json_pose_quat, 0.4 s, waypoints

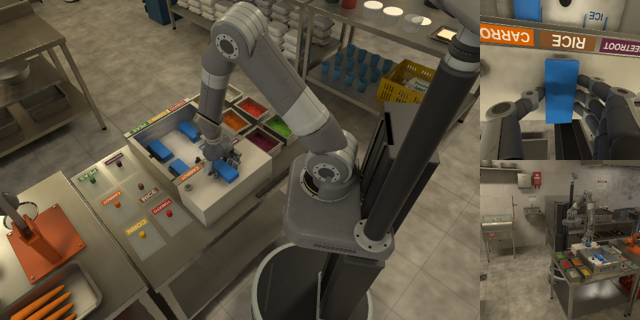R 432 -176 946, -5 -8 -99, -54 -84 10, 55, tips 0 -40 176, 30 38 178, 0 38 178, -30 38 178. Base. Camera 144 606 1929, 18 -64 -75, -98 -21 -5
{"arm": {"position": [0.432, -0.176, 0.946], "rotation": [0.048, 0.958, -0.283, -0.014], "gripper": 0.055, "thumb": [0.000, -0.040, 0.176], "index": [0.030, 0.038, 0.178], "middle": [0.000, 0.038, 0.178], "ring": [-0.030, 0.038, 0.178]}, "base": [0.000, 0.000, 0.000]}

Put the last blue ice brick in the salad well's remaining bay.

{"arm": {"position": [0.432, -0.176, 0.945], "rotation": [0.051, 0.956, -0.287, -0.014], "gripper": 0.036, "thumb": [0.000, -0.021, 0.171], "index": [0.030, 0.027, 0.176], "middle": [0.000, 0.027, 0.176], "ring": [-0.030, 0.026, 0.177]}, "base": [0.000, 0.000, -0.001]}
